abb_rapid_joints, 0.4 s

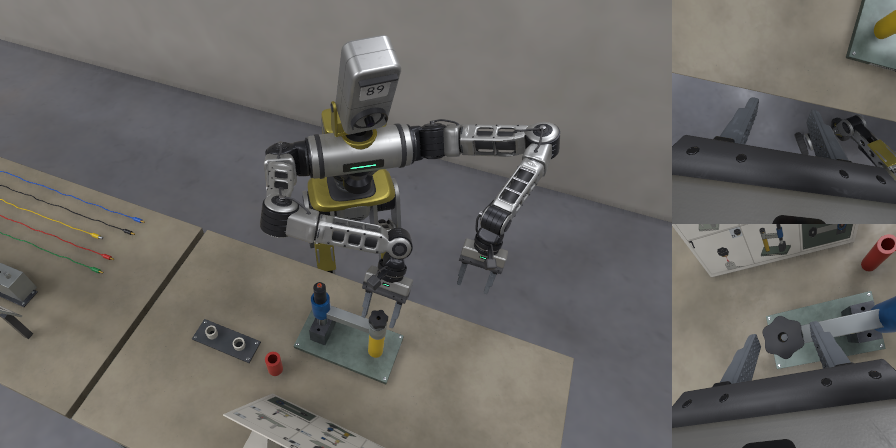R joints 111 9 -105 86 -99 90 109, 523 -43 212, 44 -28 -85, -55 -83 0, 63. L joints 124 61 -123 115 -83 62 17, 453 237 173, 29 -19 -94, -54 -84 0, 62. Torso joints 377. Base. Camera 1097 -229 1367, -61 9 -79, 17 99 -2
T_ROB_R: MoveAbsJ [110.6,9.2,-104.8,86.4,-98.8,90.1,108.9], vmax, fine, tool0;
T_ROB_R: g_MoveTo 63.1;
T_ROB_L: MoveAbsJ [123.7,61.2,-123.0,114.9,-82.8,61.8,17.4], vmax, fine, tool0;
T_ROB_L: g_MoveTo 61.9;
Set_torso [376.5];
Set_base [0.0,0.0,0.0];

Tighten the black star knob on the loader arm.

T_ROB_R: MoveAbsJ [105.2,14.5,-96.5,75.9,-84.3,88.6,74.3], vmax, fine, tool0;
